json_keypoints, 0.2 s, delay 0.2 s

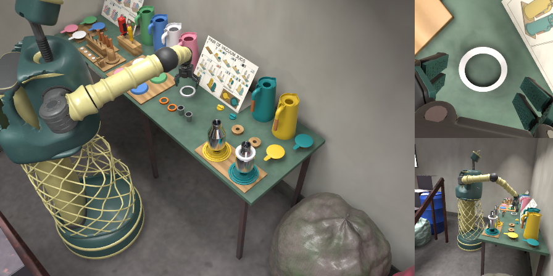R 684 351 56, 1 0 -100, 92 -39 1, 112. Base. Camera 472 -1505 1665, 12 65 -75, 98 -19 -1
{"arm": {"points": [683.2, 351.0, 175.8, 623.3, 376.7, 55.4, 744.5, 324.6, 56.3]}, "base": [0.0, 0.0, 0.000]}

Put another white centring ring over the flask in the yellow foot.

{"arm": {"points": [683.1, 350.9, 171.3, 623.7, 377.4, 50.8, 745.0, 325.2, 51.8]}}
